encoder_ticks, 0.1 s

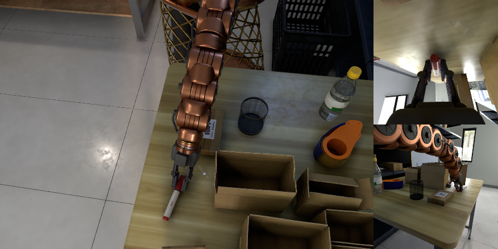R joints 64 29 1 3 -6 16 11, 392 -809 25, 15 -53 -84, 96 27 0, 19. Torso joints 560. Camera 631 -1029 891, -34 39 -86, 79 61 -4
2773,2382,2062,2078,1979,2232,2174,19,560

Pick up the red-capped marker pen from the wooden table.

2769,2371,2070,2079,2015,2254,2197,0,560
